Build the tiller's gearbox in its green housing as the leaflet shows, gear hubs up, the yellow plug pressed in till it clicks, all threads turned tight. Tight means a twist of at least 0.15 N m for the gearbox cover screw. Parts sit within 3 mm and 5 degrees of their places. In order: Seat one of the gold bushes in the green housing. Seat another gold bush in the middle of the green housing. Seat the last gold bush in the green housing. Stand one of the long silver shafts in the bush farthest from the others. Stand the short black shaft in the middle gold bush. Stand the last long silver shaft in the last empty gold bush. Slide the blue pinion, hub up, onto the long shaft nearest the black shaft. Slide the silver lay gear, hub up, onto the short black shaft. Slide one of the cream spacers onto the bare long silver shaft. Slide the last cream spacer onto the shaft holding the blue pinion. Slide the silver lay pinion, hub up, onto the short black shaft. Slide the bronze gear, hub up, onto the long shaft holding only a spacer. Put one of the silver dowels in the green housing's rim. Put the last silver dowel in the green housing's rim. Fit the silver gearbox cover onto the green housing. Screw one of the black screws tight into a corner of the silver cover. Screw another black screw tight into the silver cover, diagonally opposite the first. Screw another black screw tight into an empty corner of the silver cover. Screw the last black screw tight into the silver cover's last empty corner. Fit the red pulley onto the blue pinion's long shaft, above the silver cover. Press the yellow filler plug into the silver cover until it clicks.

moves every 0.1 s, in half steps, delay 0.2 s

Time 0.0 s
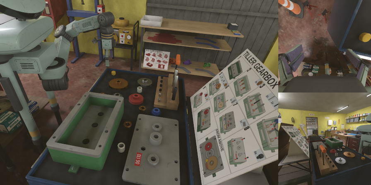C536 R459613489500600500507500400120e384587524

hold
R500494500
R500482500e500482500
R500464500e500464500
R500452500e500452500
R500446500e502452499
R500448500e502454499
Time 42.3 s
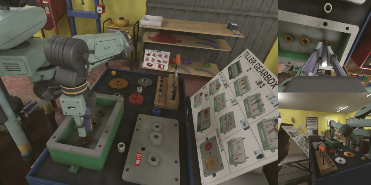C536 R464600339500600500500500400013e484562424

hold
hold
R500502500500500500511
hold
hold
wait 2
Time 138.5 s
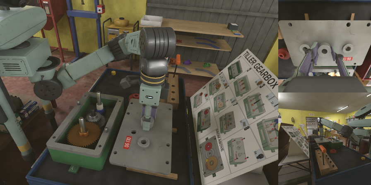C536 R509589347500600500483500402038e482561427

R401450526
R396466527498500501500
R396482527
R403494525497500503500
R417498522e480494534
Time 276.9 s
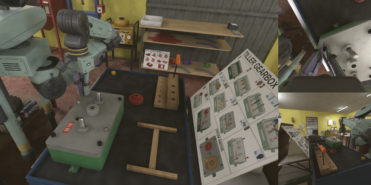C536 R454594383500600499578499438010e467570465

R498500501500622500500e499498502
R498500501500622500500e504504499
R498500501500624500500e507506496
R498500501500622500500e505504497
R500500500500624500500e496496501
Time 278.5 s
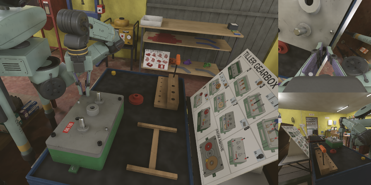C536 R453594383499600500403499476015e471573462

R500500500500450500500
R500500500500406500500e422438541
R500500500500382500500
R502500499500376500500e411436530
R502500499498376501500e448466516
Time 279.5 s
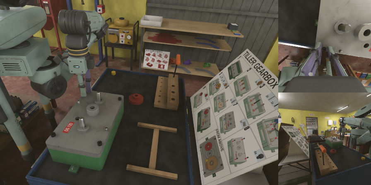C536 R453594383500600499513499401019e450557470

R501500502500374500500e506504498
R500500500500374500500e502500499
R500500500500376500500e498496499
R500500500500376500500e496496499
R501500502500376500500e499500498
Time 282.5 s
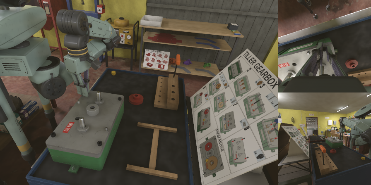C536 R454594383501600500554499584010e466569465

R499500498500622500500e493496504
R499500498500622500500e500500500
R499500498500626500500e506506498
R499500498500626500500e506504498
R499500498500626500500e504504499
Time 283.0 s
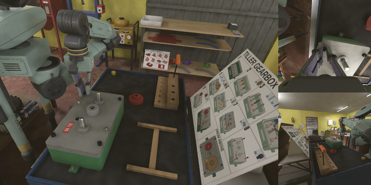C536 R454594383501600500599499490010e466570465

R499500498500624500500e497498503
R498500499500626500500e497498503
R498500501500624500500e500500500
R498500501500624500500e502502499
R498500501500626500500e504504499
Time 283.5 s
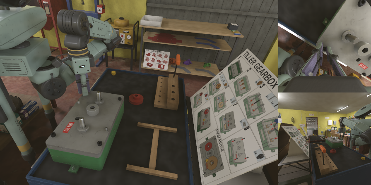C536 R454594383500600499533499406010e467570465

R498500501500622500500e501500498
R498500501500624500500e496496501
R498500501500626500500e511508493
R500500500500614500500e542534470
R500500500500576500500
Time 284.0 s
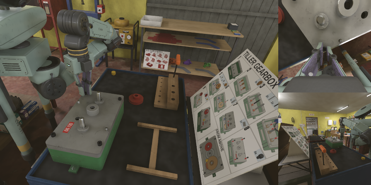C536 R453594383500600499430499429010e467570465

R500500500500532500500
hold
hold
R500500500500500500510
R500500500500500500509
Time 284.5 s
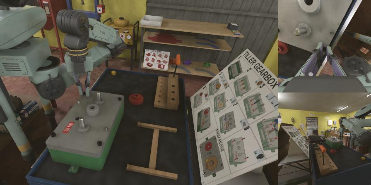C536 R453594383500600500403500477010e474576460

hold
hold
R500500500500490500500
R500500500500450500500e460466527
R500500500500406500500
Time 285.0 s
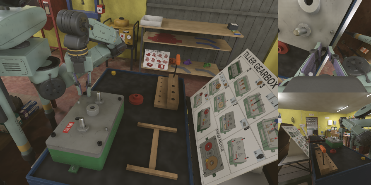C536 R453594383500600500403500476019e473575460

R500500500500382500500e401422549
R502500499498374501500
R502500499498378501500e427450523
R500500500498378501500e467478509
R500500500500378500500e490494503
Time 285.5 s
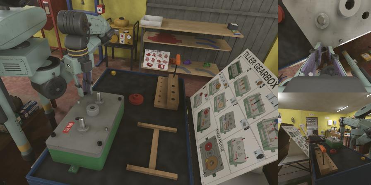C536 R453595383500600500449500414019e455561469

R500500500500374500500e496498501
R501500502500376500500e494498502
R502500501500378500500e502502501
R500500500500378500500e508506498
R500500500500374500500e504502499
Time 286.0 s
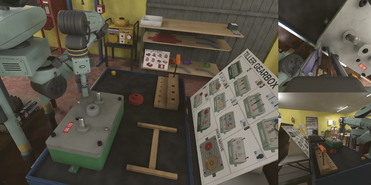C536 R453594383500600499555499416019e450557470

R500500500500376500500e496498501
R500498500500376500500e494494502
R500500500500374500500e494496502
R500500500500376500500e506504498
R501500502500376500500e508506498
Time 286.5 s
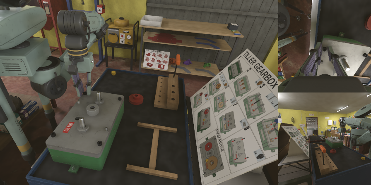C536 R454594383500600500599500511019e450557470

R500500500500378500500e502500499
R500500500500376500500e496494499
R498500501500376500500e496496499
R498500501500376500500e498498501
R500500500500374500500e506504498
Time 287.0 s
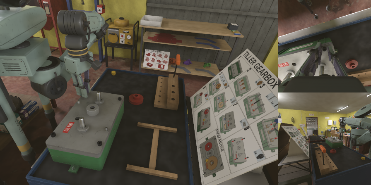C536 R454594383500600500533499594019e450557470

R500500500500376500500e502500499
R500500500500384500481e496496499
R498500501500426500500e496496499
R500500500500472500500
hold
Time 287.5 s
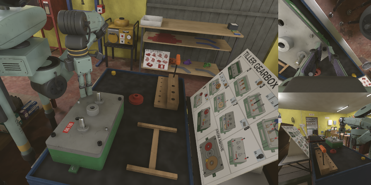C536 R453594383500600501426500567017e450557470

hold
hold
R500500500500508500500
R500500500500550500500
R500500500500596500500e585562478
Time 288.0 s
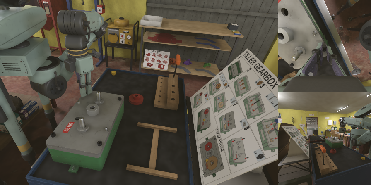C536 R453594383500600500422499563010e449557470

R502500499500620500500
R502500499500624500500e567552472
R502500499500624500500e526522487
R502500499500624500500e506506498
R502500499500622500500e497498503
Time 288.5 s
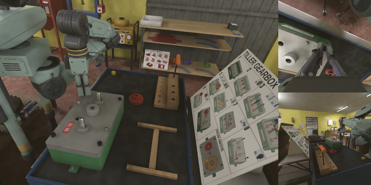C536 R453594384500600501502499600010e467569465

R500500500500624500500e495496503
R499500498500622500500e498500501
R499500498500624500500e504504499
R499500498500624500500e502502499
R499500498500624500500e497498503
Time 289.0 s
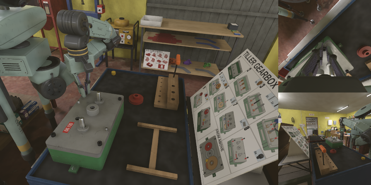C536 R454594383501600500590499543010e467570465

R499500498500624500500e497498503
R499500498500622500500e500500500
R499500498500622500500e506506498
R500500500500624500500e508508498
R498500501500626500500e499498502
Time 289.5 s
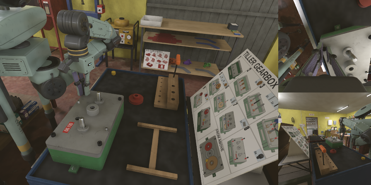C536 R454594383500600500585499447010e466570465

R498500501500624500500e493494504
R498500501500624500500e498498501
R498500501500626500500e505504497
R498500501500624500500e505504497
R498502501500626500500e505504497
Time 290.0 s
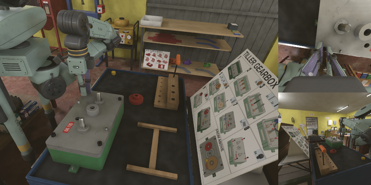C536 R453594383500600499490499401010e467570465

R498502501500624500500e517514487
R500502500500618500510e523520486
R500502500500576500500e514512490
hold
hold
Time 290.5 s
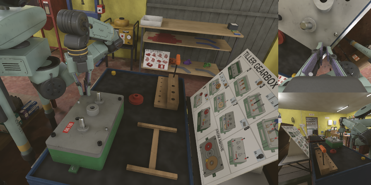C536 R453594383499600500407499462010e470573463

hold
hold
R501504498500500500500
hold
R500500500
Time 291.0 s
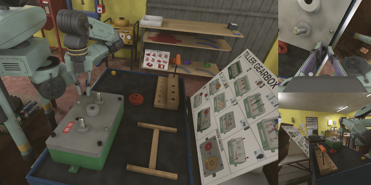C536 R453594383500600500403500476018e470573463

hold
hold
R502480501
R509462504500496500500
R530458513500480500500e481480507
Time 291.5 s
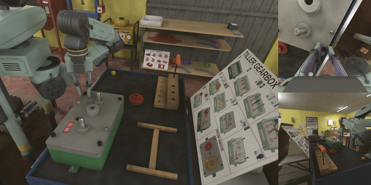C536 R453593383499600500403499476019e470573462

R556468523499462498522e468486527
R579486533499448498500e462492535
R591498538500440500500e462498537
R596506541500436500500e465500532
R597510541501436498500e454482529
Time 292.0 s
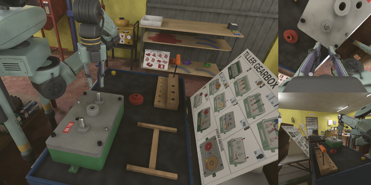C536 R466587389500600500414500449028e465570466

R595524539501436498500e448470524
R588538537501442498500e461482518
R583554534499446498500e481502515
R574560530499452498500
R560554526499460498500
